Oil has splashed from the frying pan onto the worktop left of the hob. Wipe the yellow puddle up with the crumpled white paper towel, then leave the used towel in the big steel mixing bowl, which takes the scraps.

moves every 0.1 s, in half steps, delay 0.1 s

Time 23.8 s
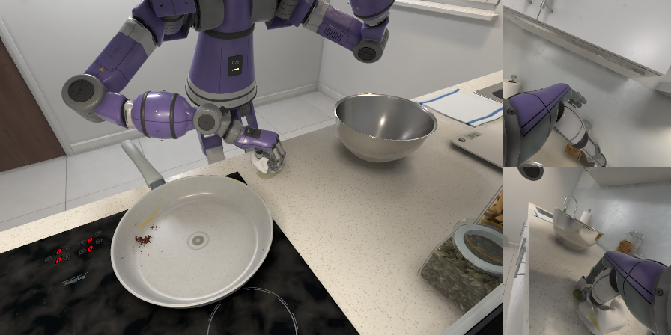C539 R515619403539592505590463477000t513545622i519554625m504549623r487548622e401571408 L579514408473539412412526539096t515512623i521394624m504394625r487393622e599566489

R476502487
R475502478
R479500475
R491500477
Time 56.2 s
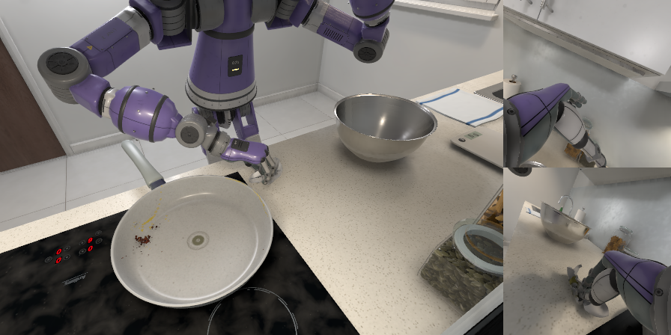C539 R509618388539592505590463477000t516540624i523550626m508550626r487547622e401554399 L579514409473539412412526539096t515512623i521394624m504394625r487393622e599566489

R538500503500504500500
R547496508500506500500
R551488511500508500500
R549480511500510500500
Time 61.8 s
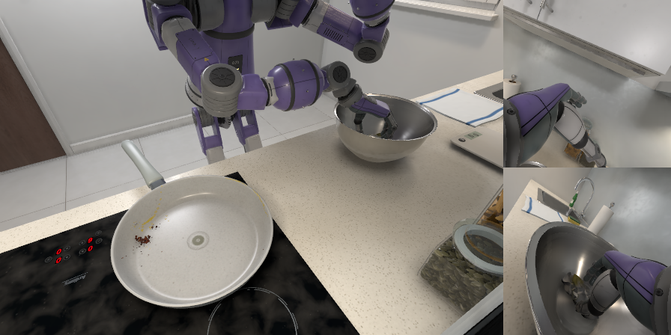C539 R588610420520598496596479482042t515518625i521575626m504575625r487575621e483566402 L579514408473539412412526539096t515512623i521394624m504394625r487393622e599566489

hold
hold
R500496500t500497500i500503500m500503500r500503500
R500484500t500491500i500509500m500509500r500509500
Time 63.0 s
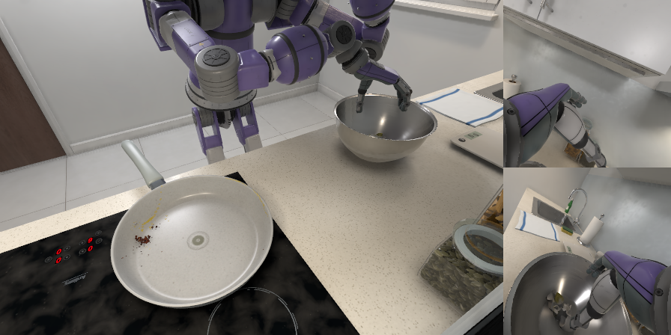C539 R586582419523597497595476480089t515495624i521599626m504599625r487599622e481552395 L580514408473539412412525539096t515512623i521394624m504394625r487393622e599566489

R456428480506508489500
R458440480506508489500
R466450483505506491500
R475468489503504494500
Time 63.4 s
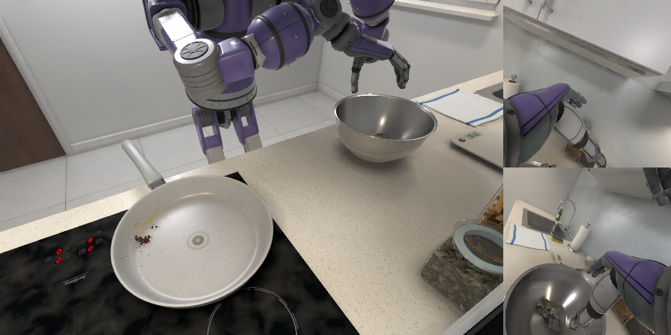C539 R577567415531595499591469474089t515495624i521598626m504598625r487599622e473549391 L579514408473539412412526539096t515512623i521394624m504394625r487393622e599566489

R487482492503502496500
R496494497
hold
R500500500
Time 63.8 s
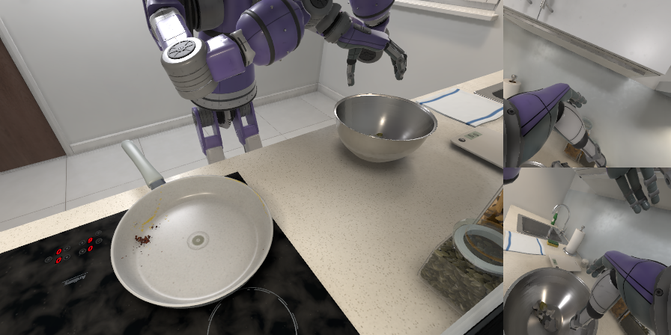C539 R575564414534594500590468472089t515495624i521598626m504598625r487599622e471548390 L579514408473539412412526539096t515512623i521394624m504394625r487393622e599566489

hold
hold
hold
R500500500
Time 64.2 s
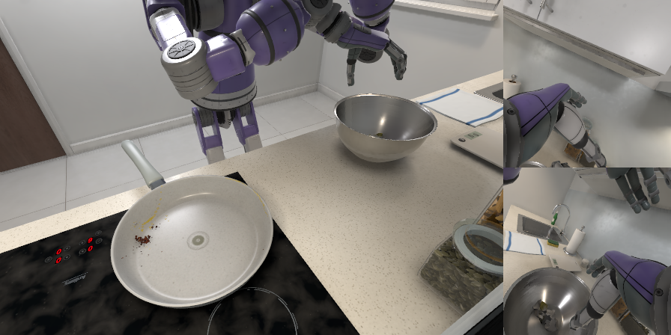C539 R575564414534594500590468472089t515495624i521598626m504598625r487599622e471548390 L579514408473539412412526539096t515512623i521394624m504394625r487393622e599566489

hold
hold
hold
hold
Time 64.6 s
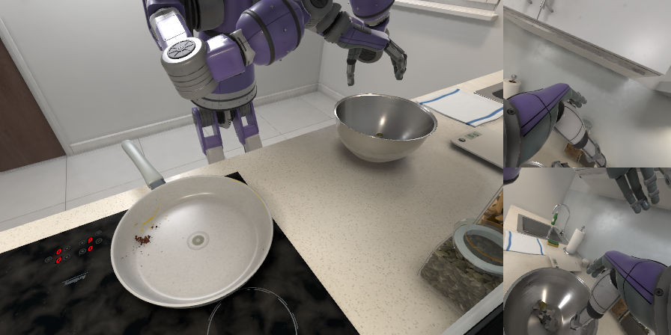C539 R575564414534594500590468472089t515495624i521598626m504598625r487599622e471548390 L579514408473539412412526539096t515512623i521394624m504394625r487393622e599566489

hold
hold
hold
hold
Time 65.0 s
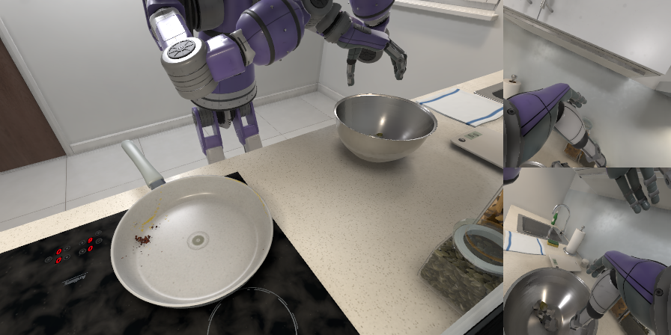C539 R575564414534594500590468472089t515495624i521598626m504598625r487599622e471548390 L579514408473539412412526539096t515512623i521394624m504394625r487393622e599566489

hold
hold
hold
hold
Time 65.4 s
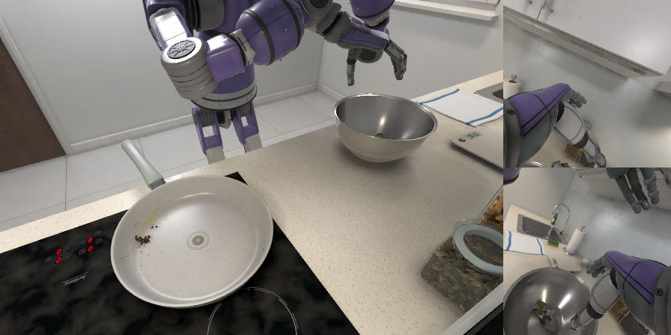C539 R575564414534594500590468472089t515495624i521598626m504598625r487599622e471548390 L579514408473539412412526539096t515512623i521394624m504394625r487393622e599566489

done
